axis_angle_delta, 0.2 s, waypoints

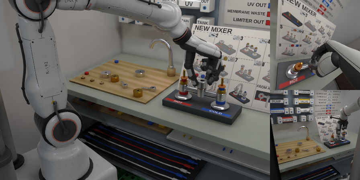R 583 -124 124, 6 -2 -100, 89 -46 6, 30, tips 21 41 177, 34 92 178, 8 92 178, -14 60 80, -31 60 72. Base. Camera -274 -738 587, 59 68 -43, 74 -67 -4

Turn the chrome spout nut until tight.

position: 0.0 0.0 0.1; rotation: -0.06 0.03 -1.00 11.5; gripper: 1.5; thumb: 0.4 3.7 -1.4; index: -0.3 -2.1 -0.7; middle: 0.0 -1.8 -0.7; ring: 0.0 0.0 0.0; little: 0.1 0.0 0.0
